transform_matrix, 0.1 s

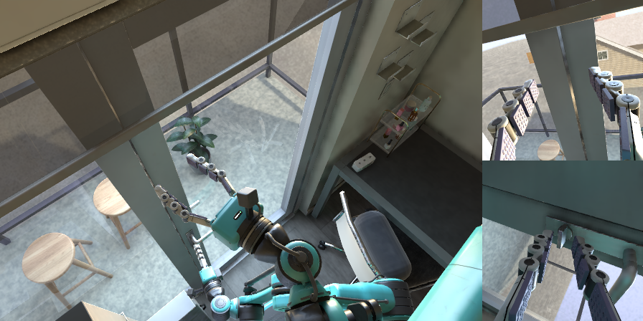R 523 251 787, 94 -8 -34, 34 -3 94, 28. L 423 235 1552, 93 38 0, 38 -93 0, 70. Camera 117 274 2088, 45 -25 -86, -50 -87 -1
right matrix: 0.086 0.341 0.936 0.523 0.996 -0.030 -0.081 0.251 0.001 0.940 -0.342 0.787; gripper: 0.028
left matrix: -0.002 0.378 0.926 0.423 0.001 -0.926 0.378 0.235 1.000 0.001 0.001 1.552; gripper: 0.070

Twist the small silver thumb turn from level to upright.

right matrix: 0.083 0.341 0.936 0.537 0.997 -0.029 -0.078 0.249 0.000 0.939 -0.343 0.781
left matrix: -0.002 0.377 0.926 0.423 0.000 -0.926 0.377 0.235 1.000 0.001 0.002 1.552
